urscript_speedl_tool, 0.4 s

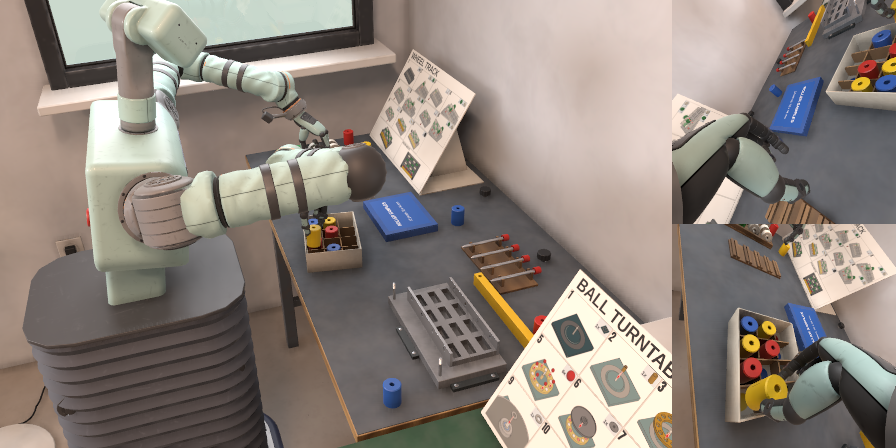R -93 764 1228, -7 99 -10, 62 12 77, 17, tips 14 18 105, 13 58 105, 6 38 53. L -94 730 1523, 0 100 0, -95 0 32, 24, tips 13 -14 104, 12 -64 105, 6 -37 62. Base. Camera 1648, -3 53 85, 100 6 0

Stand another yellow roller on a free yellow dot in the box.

speedl(in_tool([-0.006, 0.007, 0.055, 0.00, 0.00, 0.04]), a=5) # right
rq_move(250) # right
set_thumb([0.000, 0.000, 0.000]) # right
set_index([0.000, 0.000, 0.000]) # right
set_middle([0.000, 0.000, 0.000]) # right
speedl(in_tool([0.000, 0.000, 0.000, 0.00, 0.00, 0.00]), a=5) # left
rq_move(179) # left
set_thumb([0.000, 0.000, 0.000]) # left
set_index([0.000, 0.000, 0.000]) # left
set_middle([0.000, 0.000, 0.000]) # left
set_base([0.000, 0.000, 0.000])
